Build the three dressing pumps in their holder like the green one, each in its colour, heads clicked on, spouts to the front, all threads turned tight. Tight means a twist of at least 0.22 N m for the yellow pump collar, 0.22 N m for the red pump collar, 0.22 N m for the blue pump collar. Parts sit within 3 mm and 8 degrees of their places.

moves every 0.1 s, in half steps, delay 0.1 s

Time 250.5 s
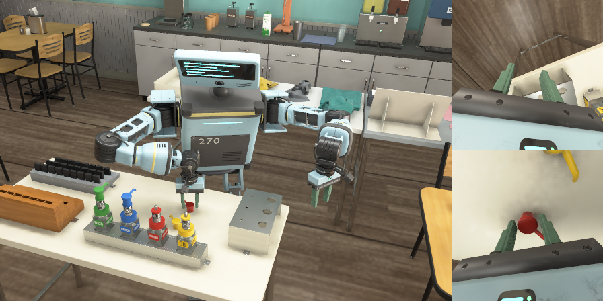C530 R470760586499600500401499489036e395688580 L588714537500600500418500443048e614671609

R500498500
R500486500
R499468496500502500500
R491448479500510500500e487466508
R483432460500520500500e476458515
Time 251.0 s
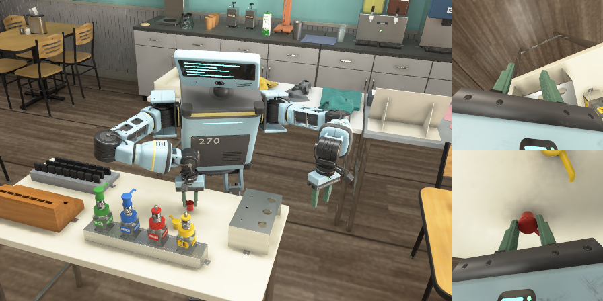C530 R469755585499600500400499491034e393684581 L588714537500600500418500443048e614671609

R477424441500528500500e473460519
R472424432500530500500e475466519
R469424427500532500500e482464518
R469424427500534500500
R471422428500534500500
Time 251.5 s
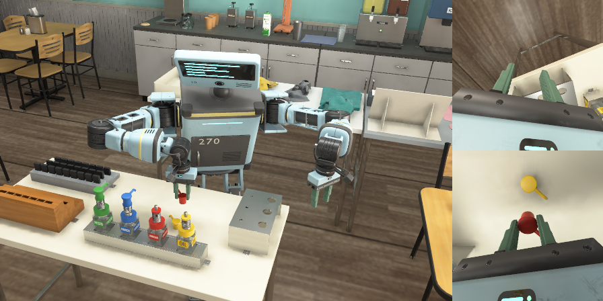C530 R463736569500600500401500515034e388676585 L588715537500600500418500443048e614671609

R469424427500532500500
R469424427500532500500
R471424428500532502500
R471424428500534502500
R471426428498534500500e521464497
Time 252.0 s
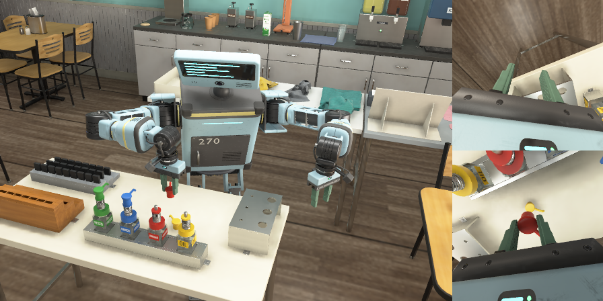C530 R455714550500600501411500545034e388669587 L588714537500600500418500443048e614671609

R471432430498532500500
R470444432500530502500
R470478432500530502500
R474510438498528500500
R481530459498518500500
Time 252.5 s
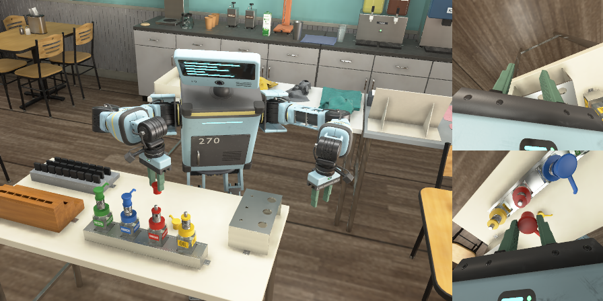C530 R446700529500600501431499572034e396663584 L588715537500600500418500443048e613671609

R491532479500510500500
R497524492
R500514498
hold
hold
